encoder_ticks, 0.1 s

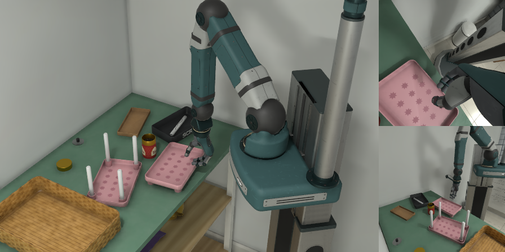R joints 64 43 136 -2 142, 220 -308 87, 56 -30 -78, -70 33 -63, 23, tips 15 28 124, 21 65 125, 4 65 125. Torso joints 769. Base. Camera 495 1220 1289, -14 -81 -56, -99 17 0
2775,2539,3599,2023,3667,23,15,28,124,21,65,125,4,65,125,769,0,0,2048

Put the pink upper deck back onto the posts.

2782,2565,3579,2046,3711,22,15,28,125,21,65,125,4,65,125,769,0,0,2048
